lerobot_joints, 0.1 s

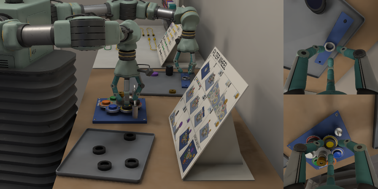R joints 98 19 -102 106 -114 95 17, 448 -34 67, 0 -1 -100, -76 -65 0, 45, tips 0 -29 146, 26 15 146, -28 16 147. L joints 94 40 -103 49 -112 100 44, 622 423 58, 0 0 -100, 40 92 0, 37, tips 0 27 147, 23 -13 146, -22 -13 146. Torso joints 336. Base. Camera 753 -1381 573, -17 93 -33, 98 19 1
{"right_j1.pos": 98.4, "right_j2.pos": 18.6, "right_j3.pos": -101.8, "right_j4.pos": 106.1, "right_j5.pos": -113.8, "right_j6.pos": 94.9, "right_j7.pos": 16.7, "right_grip.pos": 32, "right_thumb_x.pos": 0.0, "right_thumb_y.pos": -29.4, "right_thumb_z.pos": 146.3, "right_index_x.pos": 25.9, "right_index_y.pos": 15.3, "right_index_z.pos": 146.2, "right_middle_x.pos": -28.0, "right_middle_y.pos": 15.9, "right_middle_z.pos": 146.5, "left_j1.pos": 93.8, "left_j2.pos": 40.5, "left_j3.pos": -103.0, "left_j4.pos": 49.4, "left_j5.pos": -112.0, "left_j6.pos": 100.4, "left_j7.pos": 43.6, "left_grip.pos": 26, "left_thumb_x.pos": 0.0, "left_thumb_y.pos": 26.6, "left_thumb_z.pos": 146.8, "left_index_x.pos": 22.7, "left_index_y.pos": -13.4, "left_index_z.pos": 146.3, "left_middle_x.pos": -22.4, "left_middle_y.pos": -13.1, "left_middle_z.pos": 146.2, "t1.pos": 335.5, "forward.pos": 0.0, "left.pos": 0.0, "turn_left.pos": 0.0}

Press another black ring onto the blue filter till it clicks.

{"right_j1.pos": 102.1, "right_j2.pos": 24.1, "right_j3.pos": -101.1, "right_j4.pos": 109.5, "right_j5.pos": -111.4, "right_j6.pos": 97.0, "right_j7.pos": 13.3, "right_grip.pos": 32, "right_thumb_x.pos": 0.0, "right_thumb_y.pos": -30.6, "right_thumb_z.pos": 146.3, "right_index_x.pos": 26.9, "right_index_y.pos": 15.3, "right_index_z.pos": 146.2, "right_middle_x.pos": -27.1, "right_middle_y.pos": 15.6, "right_middle_z.pos": 146.5, "left_j1.pos": 93.8, "left_j2.pos": 40.5, "left_j3.pos": -103.0, "left_j4.pos": 49.5, "left_j5.pos": -112.0, "left_j6.pos": 100.4, "left_j7.pos": 43.7, "left_grip.pos": 26, "left_thumb_x.pos": 0.0, "left_thumb_y.pos": 26.8, "left_thumb_z.pos": 146.9, "left_index_x.pos": 22.3, "left_index_y.pos": -13.5, "left_index_z.pos": 146.4, "left_middle_x.pos": -22.1, "left_middle_y.pos": -13.2, "left_middle_z.pos": 146.1, "t1.pos": 335.6, "forward.pos": 0.2, "left.pos": 0.0, "turn_left.pos": 0.0}
